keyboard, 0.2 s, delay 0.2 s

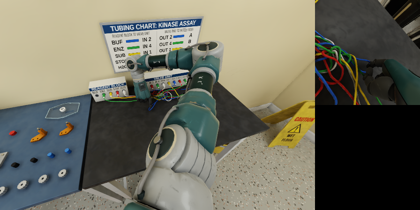R -77 480 500, -14 95 28, 43 31 -85, 0, tips 33 78 95, 29 110 122, 6 40 64, -10 38 58, -22 38 54. Base. Head -72 46. Camera 517, 0 72 69, 100 0 0

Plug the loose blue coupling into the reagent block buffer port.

-
